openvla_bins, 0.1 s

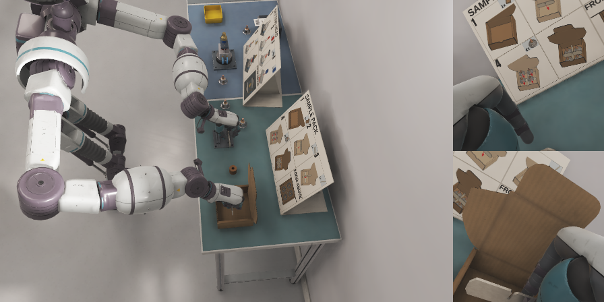R 21 206 1397, 7 53 84, 99 4 -11, 0, tips 21 47 153, 25 65 155, 9 56 78. L 11 -70 1610, 8 53 84, -97 23 -5, 7, tips 22 -39 154, 24 -77 155, 8 -54 93. Base. Camera 1393, 0 -54 -84

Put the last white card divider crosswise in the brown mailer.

130 133 137 127 129 130 0 128 128 128 128 128 128 128 128 128 128 131 133 128 128 128 15 128 128 128 128 128 128 128 128 128 128 128 128
